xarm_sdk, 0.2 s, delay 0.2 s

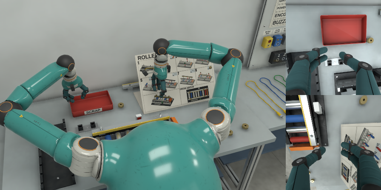R 439 -156 172, 1 0 -100, 100 0 1, 39, tips 0 -29 145, 12 28 146, -12 27 146. L 551 214 138, 24 -10 -97, -10 -99 8, 30, tips 0 24 145, 12 -23 147, -12 -23 147. Base. Camera -565 254 1003, 75 -24 -62, -31 -95 0
right.set_servo_cartesian([438.8, -155.7, 172.0, 179.5, -0.1, 90.3])
right.set_gripper_position(263)
right.move_thumb(0.0, -28.7, 145.3)
right.move_index(11.5, 27.5, 146.3)
right.move_middle(-11.5, 27.4, 146.4)
left.set_servo_cartesian([550.8, 213.7, 138.4, 175.2, -14.1, -4.8])
left.set_gripper_position(200)
left.move_thumb(0.0, 23.7, 145.4)
left.move_index(11.5, -23.0, 146.6)
left.move_middle(-11.5, -23.0, 146.5)
base.move(0.0, 0.0, 0.0)

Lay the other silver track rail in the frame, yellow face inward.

right.set_servo_cartesian([438.8, -155.6, 171.8, 179.5, -0.2, 90.3])
right.set_gripper_position(265)
right.move_thumb(0.0, -28.6, 145.2)
right.move_index(11.5, 27.3, 146.2)
right.move_middle(-11.5, 27.3, 146.3)
left.set_servo_cartesian([610.5, 106.4, 118.8, 170.9, -25.5, -7.2])
left.set_gripper_position(199)
left.move_thumb(0.0, 24.2, 145.4)
left.move_index(11.5, -23.8, 146.7)
left.move_middle(-11.5, -23.4, 146.5)
base.move(-0.2, -0.2, 0.0)
